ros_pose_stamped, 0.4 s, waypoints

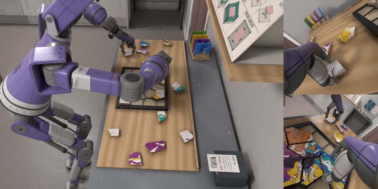R 530 4 39, -1 2 -100, -1 100 2, 36, tips 15 11 125, 15 80 125, 6 45 63, -10 43 55. L 443 286 25, 0 0 -100, -100 6 0, 24, tips 15 -19 124, 15 -72 125, 6 -44 70, -10 -40 62. Base. Camera 247 -1088 986, 14 71 -69, 98 -20 0
right_pose: {position: {x: 0.5305, y: 0.0035, z: 0.0392}, orientation: {x: 0.004, y: -1.000, z: -0.009, w: 0.004}}
right_gripper: {position: 0.0360}
right_thumb: {thumb_x: 0.0151, thumb_y: 0.0115, thumb_z: 0.1246}
right_index: {index_x: 0.0150, index_y: 0.0796, index_z: 0.1254}
right_middle: {middle_x: 0.0063, middle_y: 0.0454, middle_z: 0.0626}
right_ring: {ring_x: -0.0099, ring_y: 0.0429, ring_z: 0.0555}
left_pose: {position: {x: 0.4434, y: 0.2856, z: 0.0249}, orientation: {x: -0.687, y: 0.727, z: -0.001, w: 0.003}}
left_gripper: {position: 0.0235}
left_thumb: {thumb_x: 0.0153, thumb_y: -0.0194, thumb_z: 0.1241}
left_index: {index_x: 0.0149, index_y: -0.0724, index_z: 0.1250}
left_middle: {middle_x: 0.0062, middle_y: -0.0435, middle_z: 0.0700}
left_ring: {ring_x: -0.0099, ring_y: -0.0403, ring_z: 0.0621}
base: {forward: 0.0000, left: 0.0000, turn_left: 0.000}

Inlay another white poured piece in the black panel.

right_pose: {position: {x: 0.5294, y: 0.0032, z: 0.0480}, orientation: {x: 0.004, y: -1.000, z: -0.009, w: 0.004}}
right_gripper: {position: 0.0412}
right_thumb: {thumb_x: 0.0151, thumb_y: 0.0068, thumb_z: 0.1246}
right_index: {index_x: 0.0150, index_y: 0.0848, index_z: 0.1254}
right_middle: {middle_x: 0.0064, middle_y: 0.0447, middle_z: 0.0634}
right_ring: {ring_x: -0.0099, ring_y: 0.0424, ring_z: 0.0564}
left_pose: {position: {x: 0.4435, y: 0.2855, z: 0.0256}, orientation: {x: -0.683, y: 0.731, z: -0.003, w: 0.000}}
left_gripper: {position: 0.0087}
left_thumb: {thumb_x: 0.0161, thumb_y: -0.0308, thumb_z: 0.1223}
left_index: {index_x: 0.0165, index_y: -0.0613, index_z: 0.1229}
left_middle: {middle_x: 0.0062, middle_y: -0.0435, middle_z: 0.0656}
left_ring: {ring_x: -0.0099, ring_y: -0.0408, ring_z: 0.0577}
base: {forward: 0.0001, left: -0.0006, turn_left: 0.000}
